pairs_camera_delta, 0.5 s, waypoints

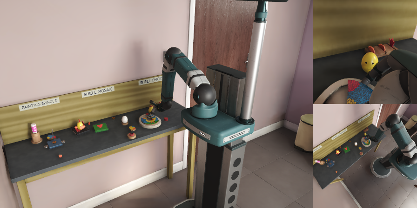R -47 79 1955, -61 65 46, 22 -41 88, 25, tips 15 20 125, 15 74 126, 7 45 64. Base. Camera 924, 0 -91 -42

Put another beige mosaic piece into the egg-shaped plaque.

position x=+2 y=+3 z=+1 rotation rx=-0.3 ry=+0.1 rz=-0.3 grip=-15 thumb thumb_x=+1 thumb_y=+7 thumb_z=-1 index index_x=+1 index_y=-7 index_z=-1 middle middle_x=+0 middle_y=+0 middle_z=+0 | base forward=+0 left=+0 turn_left=+0.0
